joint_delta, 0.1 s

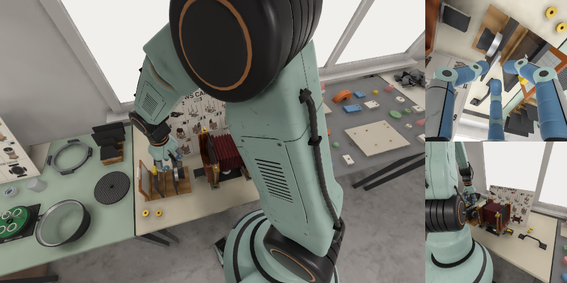R joints -25 21 119 -4 35 -46, 379 180 187, 0 0 -100, 27 96 0, 24, tips 0 -20 146, 18 10 146, -18 10 146. Torso joints 310. Base. Camera 33 177 771, 50 -26 -83, -46 -89 0

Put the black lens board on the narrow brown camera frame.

R499502501500496500501t500500500i500500500m500500500 B500500500
